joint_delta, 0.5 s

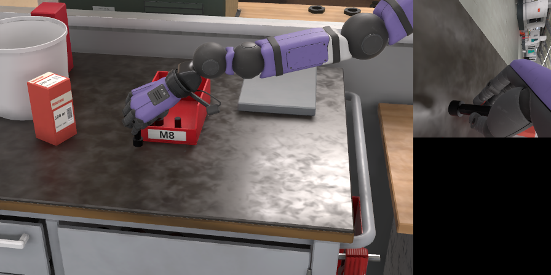R joints -18 48 42 9 -38 -53, 764 189 1038, 47 -42 -78, 66 75 0, 9, tips 16 36 122, 22 61 123, 4 60 123, -12 56 120, -28 58 107. Torso joints 422. Base. Camera 416 1378 1735, 14 -85 -51, -99 -16 -1

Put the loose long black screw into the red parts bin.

R490476650720390419491t501515494i499492498m500494498r500500500l500500500 B500500500
